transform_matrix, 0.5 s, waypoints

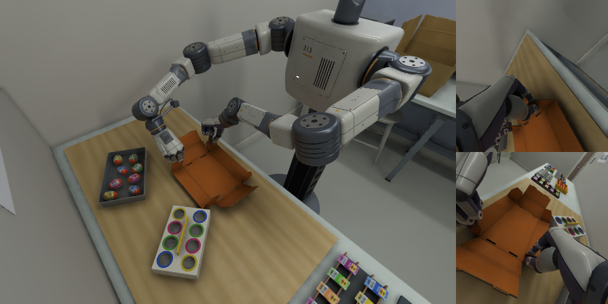R 588 -174 72, -13 -1 -99, -9 100 0, 0, tips 15 38 124, 17 51 125, 7 45 63, -10 43 56, -22 41 51. L 438 -188 71, 34 3 -94, -9 100 0, 0, tips 16 -39 124, 17 -52 126, 7 -45 63, -10 -43 56, -22 -42 51. Base. Camera 790 381 688, -43 -55 -71, -80 60 2
right matrix: -0.987 -0.088 -0.133 0.588 -0.088 0.996 -0.009 -0.174 0.133 0.003 -0.991 0.072; gripper: 0.000; thumb: 0.015 0.038 0.124; index: 0.017 0.051 0.125; middle: 0.007 0.045 0.063; ring: -0.010 0.043 0.056; little: -0.022 0.041 0.051
left matrix: -0.936 -0.090 0.339 0.438 -0.085 0.996 0.030 -0.188 -0.340 -0.001 -0.940 0.071; gripper: 0.000; thumb: 0.016 -0.039 0.124; index: 0.017 -0.052 0.126; middle: 0.007 -0.045 0.063; ring: -0.010 -0.043 0.056; little: -0.022 -0.042 0.051
base: 0.000 0.000 0.000

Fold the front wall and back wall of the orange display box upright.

right matrix: -0.987 -0.090 -0.136 0.588 -0.089 0.996 -0.010 -0.174 0.136 0.002 -0.991 0.070; thumb: 0.016 0.046 0.121; index: 0.018 0.043 0.122; ring: -0.011 0.042 0.056; little: -0.021 0.041 0.051
left matrix: -0.935 -0.093 0.342 0.439 -0.087 0.996 0.032 -0.188 -0.343 0.000 -0.939 0.069; thumb: 0.016 -0.046 0.121; index: 0.018 -0.044 0.123; middle: 0.007 -0.044 0.063; little: -0.021 -0.042 0.051
